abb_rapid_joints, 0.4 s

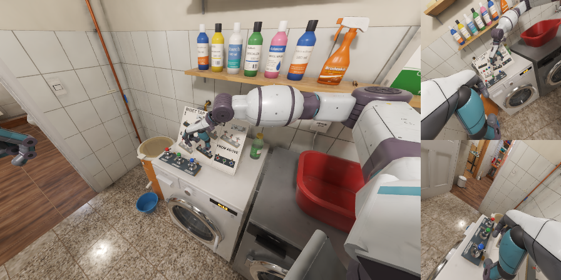R joints 112 76 -96 121 72 -50 26, 634 -313 186, 0 1 -100, 91 42 0, 38, tips 20 18 144, 22 99 145, 9 54 92. L joints 86 51 -33 117 98 -93 -8, 580 179 398, 0 0 -100, -35 94 0, 28, tips 24 -24 133, 25 -92 135, 9 -54 93. Torso joints 492. Base. Head -37 37. Camera 176 -52 623, 64 -48 -60, -60 -80 0
T_ROB_R: MoveAbsJ [111.9,76.3,-96.2,121.1,72.3,-50.4,25.9], vmax, fine, tool0;
T_ROB_R: g_MoveTo 37.8;
T_ROB_R: Set_thumb [20.3,18.2,143.6];
T_ROB_R: Set_index [22.3,98.5,144.5];
T_ROB_R: Set_middle [8.7,54.2,92.5];
T_ROB_L: MoveAbsJ [85.7,50.6,-33.1,117.3,97.9,-93.0,-7.9], vmax, fine, tool0;
T_ROB_L: g_MoveTo 28.3;
T_ROB_L: Set_thumb [24.0,-24.3,133.5];
T_ROB_L: Set_index [24.6,-91.6,134.8];
T_ROB_L: Set_middle [8.6,-54.4,92.5];
Set_torso [492.4];
Set_base [0.0,0.0,0.0];
Set_head [-36.7,36.9];

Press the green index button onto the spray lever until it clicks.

T_ROB_R: MoveAbsJ [112.5,78.4,-95.4,124.9,67.9,-54.5,35.0], vmax, fine, tool0;
T_ROB_R: g_MoveTo 37.7;
T_ROB_R: Set_thumb [22.3,18.1,143.6];
T_ROB_R: Set_index [22.1,98.7,144.5];
T_ROB_R: Set_middle [8.8,54.1,92.2];
T_ROB_L: MoveAbsJ [85.9,50.5,-33.2,117.3,97.8,-93.1,-7.9], vmax, fine, tool0;
T_ROB_L: g_MoveTo 28.4;
T_ROB_L: Set_thumb [24.1,-24.3,133.5];
T_ROB_L: Set_index [24.4,-91.7,135.6];
T_ROB_L: Set_middle [8.6,-54.7,92.2];
Set_base [0.2,0.2,0.0];
Set_head [-36.6,36.8];
